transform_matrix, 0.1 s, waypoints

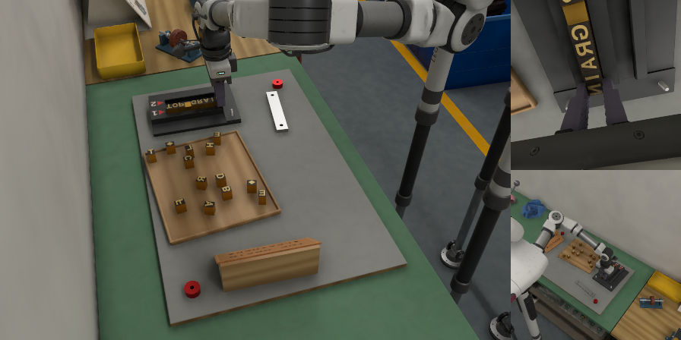R 655 -239 50, 0 -1 -100, -4 -100 1, 18. Base. Camera 822 780 772, -17 -71 -68, -96 26 -3
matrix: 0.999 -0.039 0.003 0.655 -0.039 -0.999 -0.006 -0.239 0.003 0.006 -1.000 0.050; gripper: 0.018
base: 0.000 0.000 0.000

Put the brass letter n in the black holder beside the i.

matrix: 0.999 -0.045 -0.004 0.655 -0.045 -0.999 -0.010 -0.239 -0.004 0.010 -1.000 0.050; gripper: 0.028
base: -0.001 0.000 0.000
